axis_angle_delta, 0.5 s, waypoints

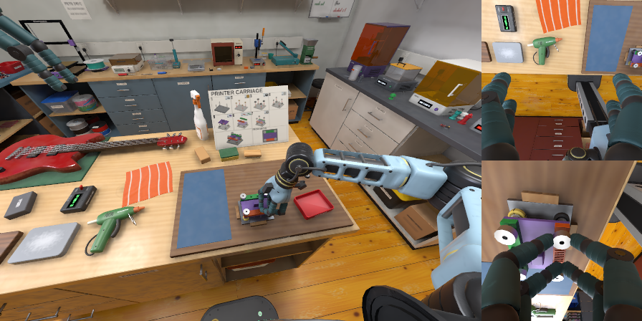R 384 -147 953, -3 28 -96, -100 -10 0, 14, tips 19 -15 131, 19 16 131, -19 6 127, -19 -6 127. L 476 304 1351, 0 0 -100, 0 -100 0, 112, tips 19 66 131, 19 -66 131, -19 -66 131, -19 66 131. Base. Head -10 45. Camera 134 -14 1448, 69 -12 -71, -17 -98 0

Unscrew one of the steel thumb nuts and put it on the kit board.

right position: -1.4 -1.2 0.0; rotation: 0.01 0.00 1.00 74.0; gripper: 0.0; thumb: 0.0 1.4 -0.6; index: 0.0 -2.0 -0.9; middle: 0.0 -0.9 -0.5; ring: 0.0 0.9 -0.5
left position: 0.0 0.0 0.0
base: 0.0 0.0 0.0
head: 0.0 -0.4
